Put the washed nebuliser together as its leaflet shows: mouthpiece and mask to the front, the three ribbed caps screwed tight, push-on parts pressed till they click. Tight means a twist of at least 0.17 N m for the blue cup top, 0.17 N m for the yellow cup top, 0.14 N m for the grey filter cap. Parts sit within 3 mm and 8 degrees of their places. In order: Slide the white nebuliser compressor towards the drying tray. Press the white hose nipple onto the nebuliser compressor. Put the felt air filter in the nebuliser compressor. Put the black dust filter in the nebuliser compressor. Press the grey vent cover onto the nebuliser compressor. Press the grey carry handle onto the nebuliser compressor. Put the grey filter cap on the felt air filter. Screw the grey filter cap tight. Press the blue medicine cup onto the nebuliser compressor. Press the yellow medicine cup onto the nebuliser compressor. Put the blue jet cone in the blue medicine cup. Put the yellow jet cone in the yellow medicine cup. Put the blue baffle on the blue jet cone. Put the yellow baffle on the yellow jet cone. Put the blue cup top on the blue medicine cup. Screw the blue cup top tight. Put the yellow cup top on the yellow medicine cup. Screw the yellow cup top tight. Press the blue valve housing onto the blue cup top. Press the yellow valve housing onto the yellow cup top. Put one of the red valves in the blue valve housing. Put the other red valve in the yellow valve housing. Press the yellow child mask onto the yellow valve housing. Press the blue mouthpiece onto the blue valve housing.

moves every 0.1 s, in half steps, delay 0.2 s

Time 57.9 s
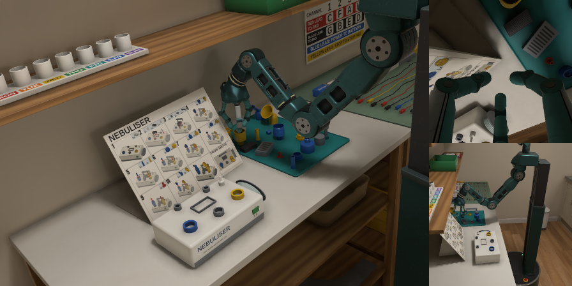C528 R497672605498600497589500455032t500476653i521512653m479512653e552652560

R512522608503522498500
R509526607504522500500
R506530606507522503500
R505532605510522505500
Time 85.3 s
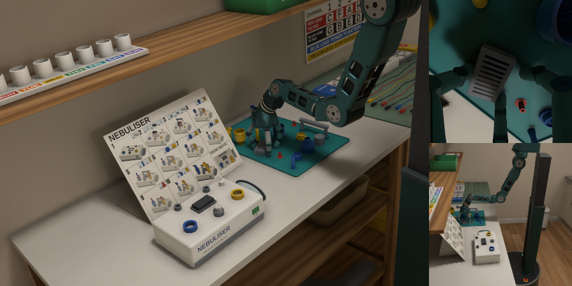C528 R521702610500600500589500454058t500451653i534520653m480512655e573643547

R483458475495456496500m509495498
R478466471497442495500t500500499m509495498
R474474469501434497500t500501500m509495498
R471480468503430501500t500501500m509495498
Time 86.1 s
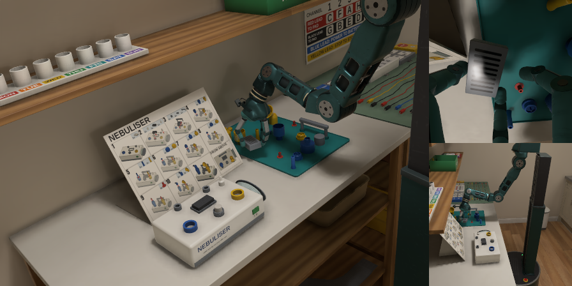C528 R512688600502600503596497526057t500442653i534520653m489506655e567640551

R468492475519430507500
R470494474521430508500
R469496472525430506500t500510500i498499500m509495495
R468496470527432507500
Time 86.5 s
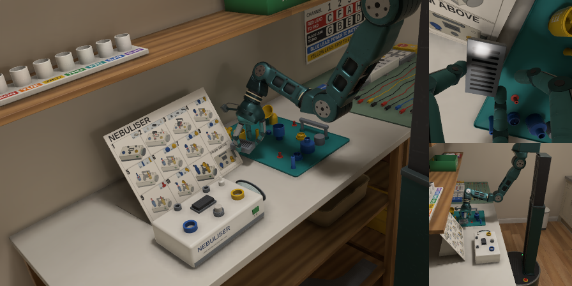C528 R506686596494599514575495566049t500442652i526515650m492505652e565639550

R468494470529434506500
R469494468531434505500
R469494468531434505500
R468494466531432505500
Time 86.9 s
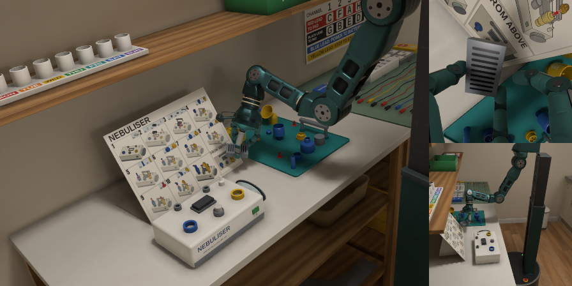C528 R499685590479594527535481592047t500442652i525514650m492505652e564640546

R467492464532432502500
R468492463533434501500
R467490461533434501500
R466488460532434499500
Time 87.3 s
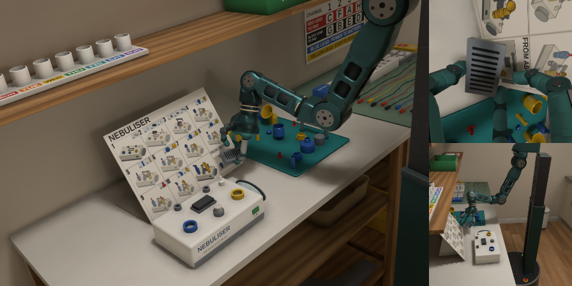C528 R491684583462586534489460591047t500442652i525514650m492505652e563642541

R466488460531434497500
R468488459533434496500
R468486459533432496500
R467486457531432493500
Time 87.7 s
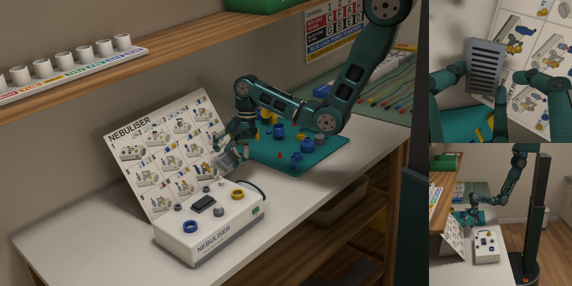C528 R484681574446578531450441564047t500442652i525514650m492505652e562642536

R467486457530434491500
R469488456530434488500
R472488454530434488500
R475488455529434487500
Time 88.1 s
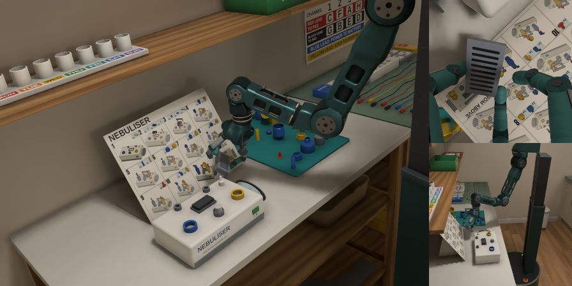C528 R476678564437575518425434511047t500442652i525514650m492505652e558641532

R476488453528432485500
R479488454529434482500
R481488453528434481500
R483488452527434479500
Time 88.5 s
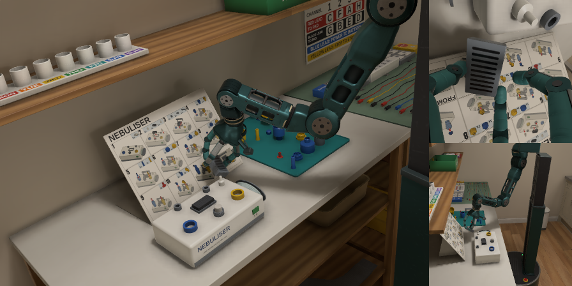C528 R471676554439579504426446460047t500442652i525514650m492505652e553640529

R487488452526434477500
R493490453526436477500
R494490452526434477500
R496488451523434477500
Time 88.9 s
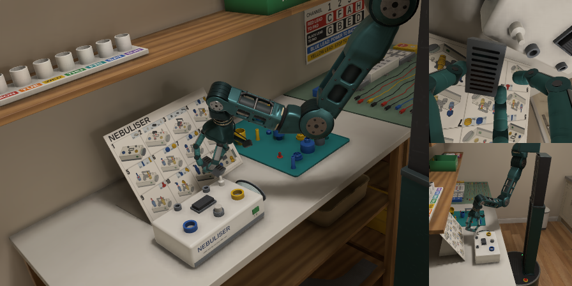C528 R468674545451587495445465424047t500442652i525514650m492505652e549637525

R497488448520434476500
R497492445520432476500
R501494443520432479500
R501496441518432480500
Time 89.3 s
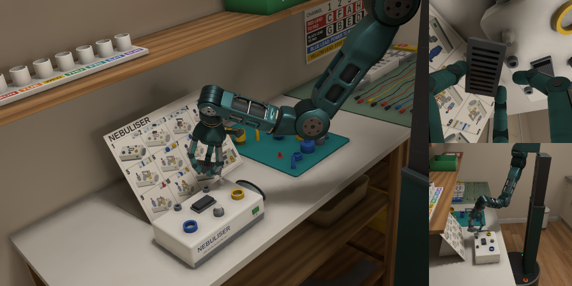C528 R467671533473596492489489401047t500442652i525514650m492505652e543634519

R501500441515432482500
R500504442513434483500
R501510448511442487500
R500516453508450490500
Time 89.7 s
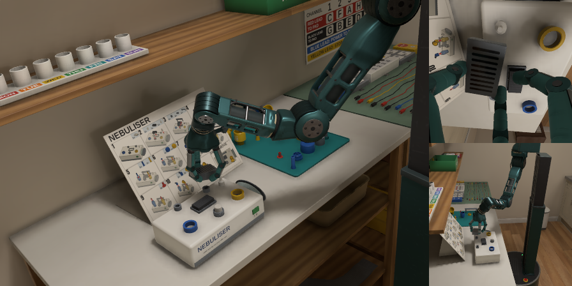C528 R468671520491600496538499407047t500442652i525514650m492505652e542633513

R500522462505462492500
R501526474502474496500
R502522485500486500500
R501512495
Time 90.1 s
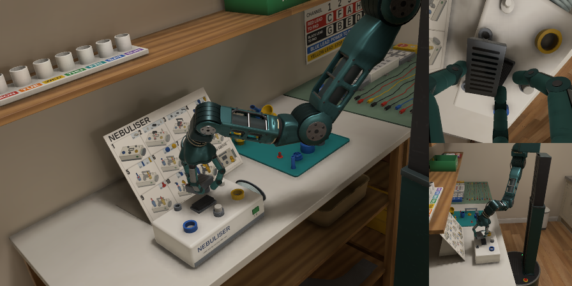C528 R468674512499600500564500423047t500442652i525514650m492505652e543633510

R500502500500500500500
hold
hold
R500500496500506500500t500514500i496498499m513493493
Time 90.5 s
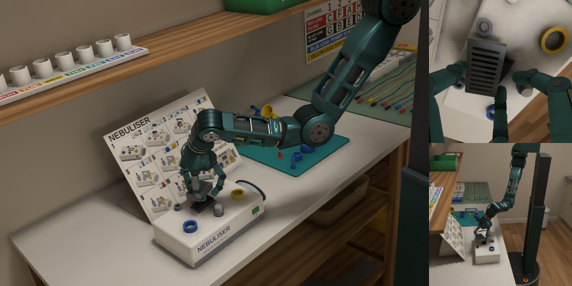C528 R468677510500600500569500428047t500442652i525514650m492505652e544634510

R499500491500512500500t500515499i495497498m514492491
R498498489503514501500i495497498
R498500489503514501500
R498500489502516499500
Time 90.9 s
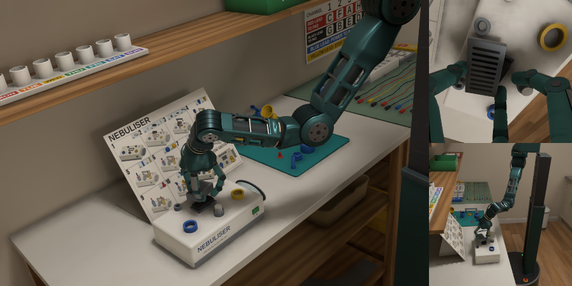C528 R468677509500600500565500424044t500442652i521512649m492504652e543633508

R499500491502516499500
R499500491503514501500
R500500488503514501500
R500500488502516499500
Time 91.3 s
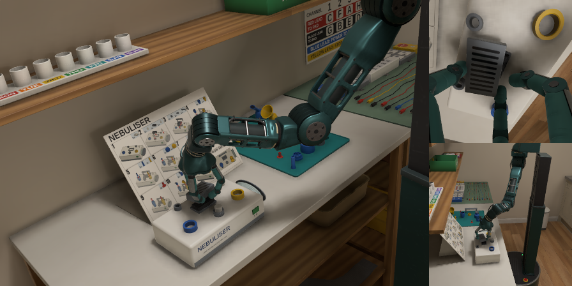C528 R468677507500600502557501418042t500442652i519511648m493504652e541631507

R498500489502516499500
R498500489502514499500
R499500491501514502500
hold
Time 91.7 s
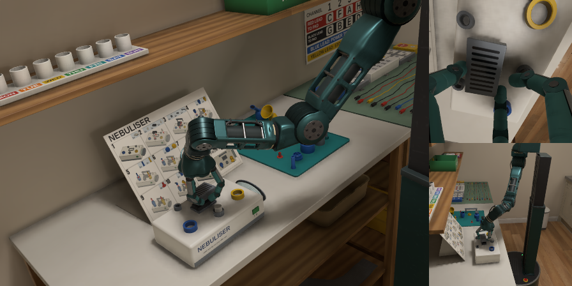C528 R468677505501600504546503412042t500442652i519511648m493504652e538629504

hold
R500500500
hold
Rt500517499i498499500m515491490
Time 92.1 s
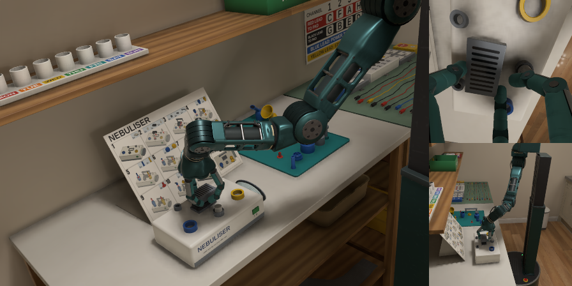C528 R467677504500600504542503409042t500442652i519511648m493504652e538628504

R501502497501502502500t500520498i495497498m518490488
R502506496503502505500
R503510498504500507500
R503510501502500508500
R503508501501500506500
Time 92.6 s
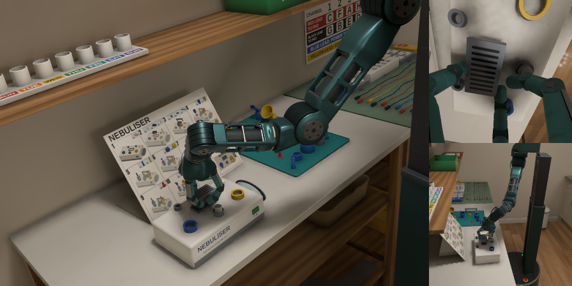C528 R467678503498600505541506409038t500442652i515509647m493504652e539629503

R502508499502500503500
R500508500
R500508500
hold
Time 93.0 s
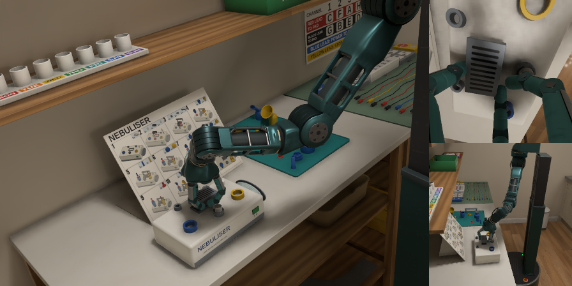C528 R468680503494600507541508409038t500442652i514508646m494504652e541631503

hold
hold
R502502499501500502500
R502506499
R500508500
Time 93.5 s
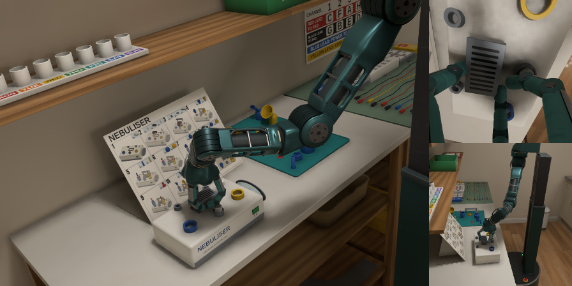C528 R468681503494600507541509409038t500442652i514508646m494504652e541631503

R500508500500502500500
R497506499
R495504499
R493504500499500494500
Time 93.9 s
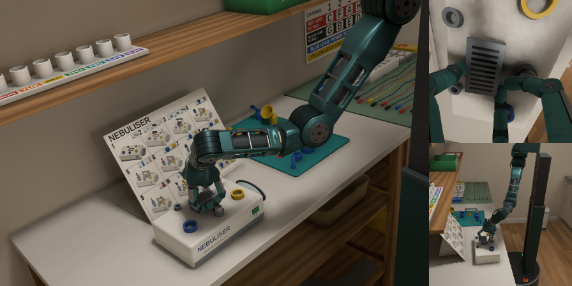C528 R468682503493600507540509409036t500442652i512507645m494504652e541631503

R494504501496500486500
R497506502
R500508500
R503508501
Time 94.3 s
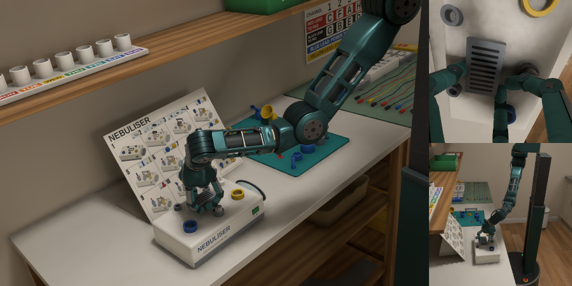C528 R467683503500600506540505409037t500442652i514508646m494504651e538628503

hold
hold
hold
R500502500t500518499i505503503m512493492
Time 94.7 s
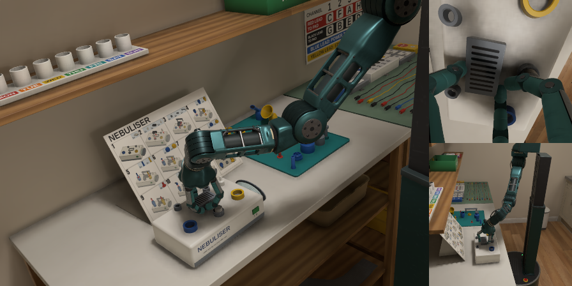C528 R467683503500600505541505409037t500442652i513507645m494504651e537627503

Rt500511500i518510507m490506501
R500500500t500502500i532519507m465520502
Rt500499500i536521506m457525501
R500490496i538522503m456526499
R509484495t500503500i509505504m496502499
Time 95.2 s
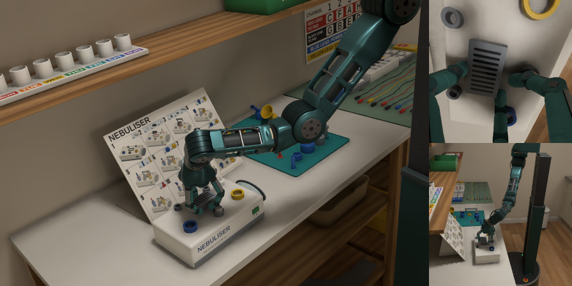C528 R466683504500600505541505409055t500444652i522513649m478513653e537627503

R509480492t500510500i494496502m509495499
R506478491498498501500t500513500i490494501m510494500
R501484502498492501500t500512500i489494499m508495499
R499494514497484499500t500512500i490494499m510495499
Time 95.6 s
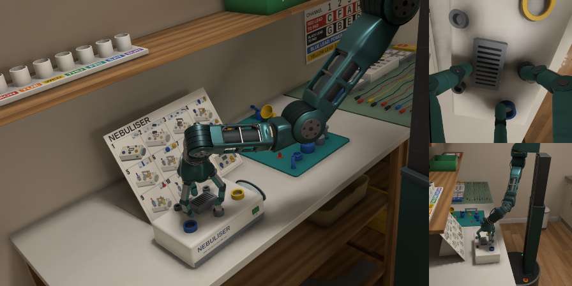C528 R467678503500600505542505409067t500451652i530517653m463521653e537628503

R502502522497478499500t500512500i495497500m511494500
R501502525496474500500t500512500i496497500m510494500
R502502522496474500500t500512500i497498500m509495500
R503502520497474499500t500511500m504497500
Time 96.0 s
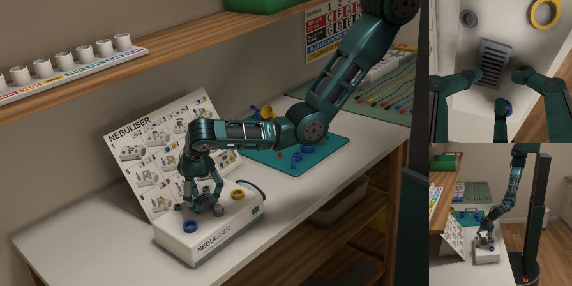C528 R467678507500600503555503416044t500466652i523513653m474515653e540631506

R502502515497476499500t500505500m504498500
R499500514497482499500i498499499m502499499
R500500507497490499500t500505498i492495497m509495497
Rt500503499i497498499m503498499
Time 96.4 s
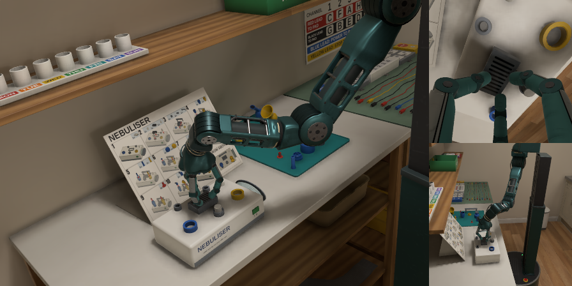C528 R467678510500600501567501426032t500475653i520512652m479512652e543633509

R500500500t500507498i493496497m507496497
Rt500499501i505503502m496502502
R500502500i505503502
R500506500
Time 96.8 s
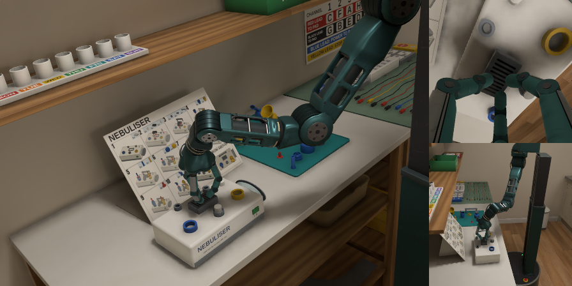C528 R467678511500600500569500428019t500480651i514508650m485509650e543633510

R500512500
R500514500t500499500
R500514500
R500522500
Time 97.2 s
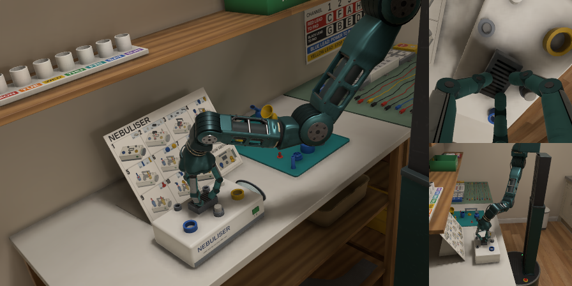C528 R467679511500600500569500428029t500478652i520511652m480511652e543634510

R500528500t500499501
R500534500
R500538500m501500500
R500538500t500503499i495497499m506497498
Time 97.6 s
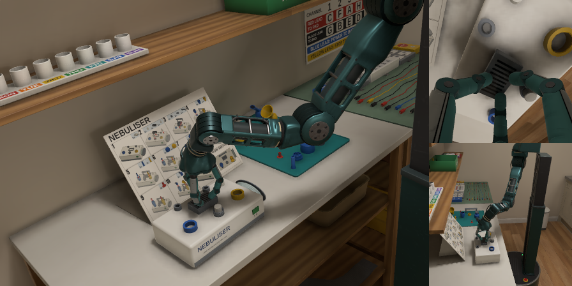C528 R467680511499600500569501427029t500478652i520511652m480511652e543633510

Rt500507497i490494496m510494496
Rt500511496i486492494m514492494
Rt500510496i487493494m512493494
R507528493i493496497m507496497
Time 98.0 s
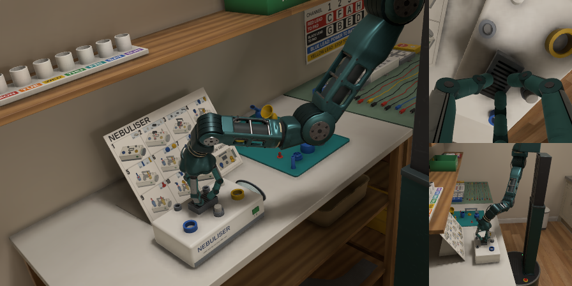C528 R466681512498600501569502427013t500483649i512507648m489507648e543634510

R512512488t500500502i501501501m499501501
R514494489t500493504i510505504m490506504
R516468507498504497500t500488505i514508506m485509506
R519450528499510498500t500488504i513508505m486508505
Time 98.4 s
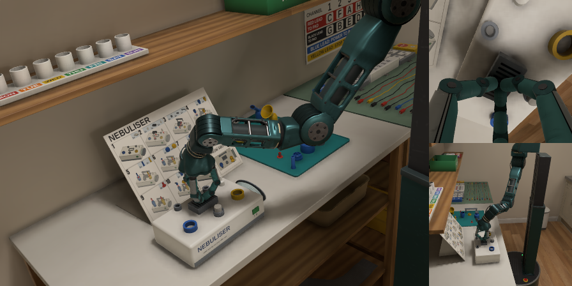C528 R467680511499600500569501427008t500484649i510506647m491505647e544634510

R537454557500522496500t500494502
R554472582500532496500t500497501i505503501
R563488593500536496500t500498500m497502500
R564498594501534497500m498501500
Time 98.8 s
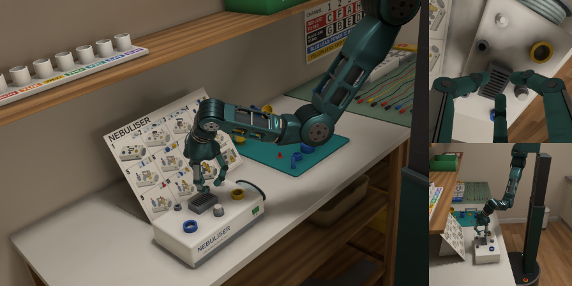C528 R474672521501600500558499418035t500474653i522513652m478513652e546636514

R564502594501534497500
R566504593501534497500
R565504592500534500500
R567504590500532500500
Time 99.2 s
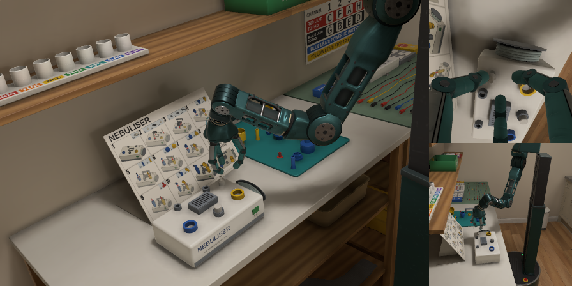C528 R488672541502600499535498406039t500472652i524514652m476514652e554640522

R568504589502532499500
R568506589502532499500
R568506589502534499500
R570506588502534499500
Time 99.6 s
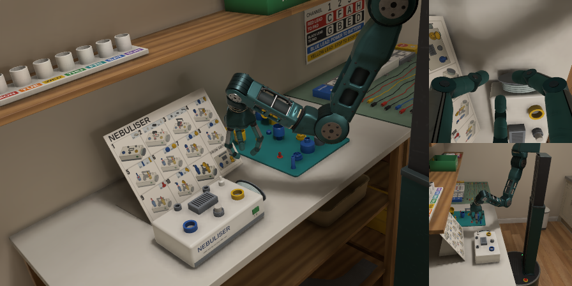C528 R501673558502600499515498401039t500472652i524514652m476514652e560643526

R572506587503532498500
R572508587503532498500
R572508587502532499500
R572510587502532499500
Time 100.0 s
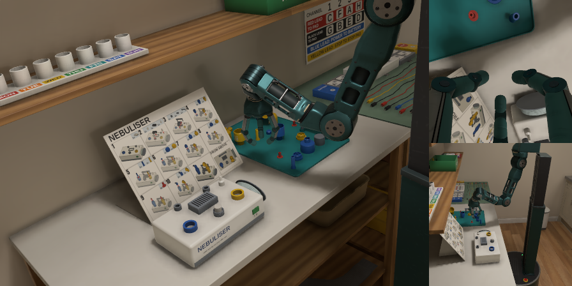C528 R516674577502600499490499400039t500472652i524514652m476514652e566644532

R572510587502532499500
R573510585502532499500
R574510584502532499500
R575512585503532498500
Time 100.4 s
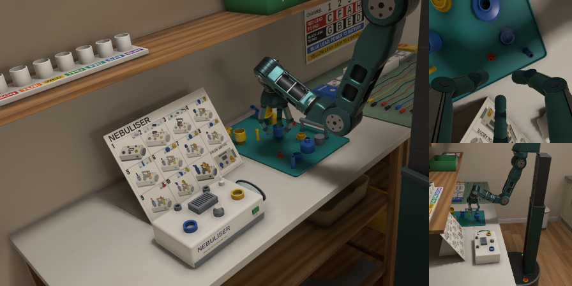C528 R533676598502600499464499407039t500472652i524514652m476514652e570644540

R577512584502532499500
R578512582503532501500
R575512581503532501500
R573516577503532501500
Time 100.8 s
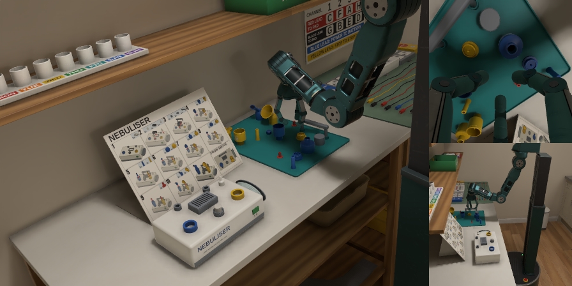C528 R548678613502600499446500416039t500472652i524514652m476514652e572643546

R565520568501528502500
R552526555501522502500
R533528536503514501500
R518530517502508499500
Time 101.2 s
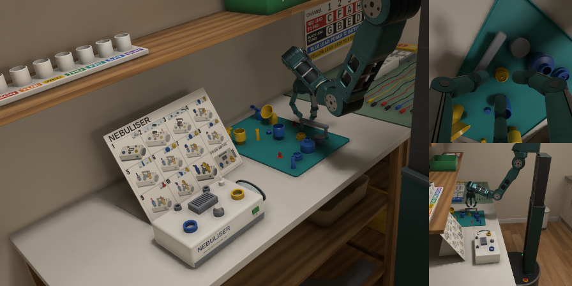C528 R562682629500600499429499430039t500472652i524514652m476514652e575639557

R506518506
hold
hold
R498510501
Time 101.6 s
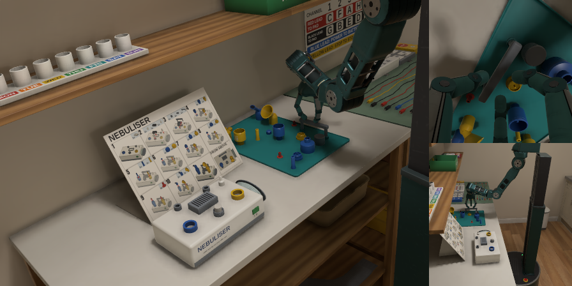C528 R566687632500600500425500434039t500472652i524514652m476514652e577638560

R498520504501498502500
R498526504
R500526500t500503500i498499500m502499500
R500520500t500505500i496498500m504498500
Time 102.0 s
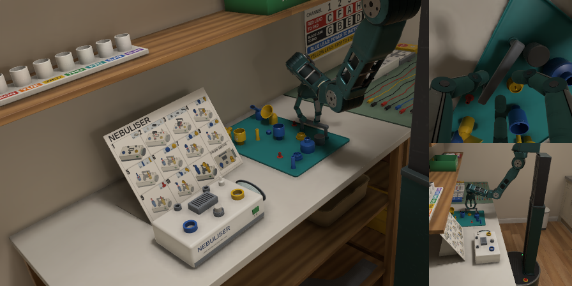C528 R565690633499600500426500433039t500472652i524514652m476514652e577638560

R500514500t500505500
R500508500t500505500i496498500m504498500
Rt500505500i496498500m504498500
Rt500505500i496498500m504498500
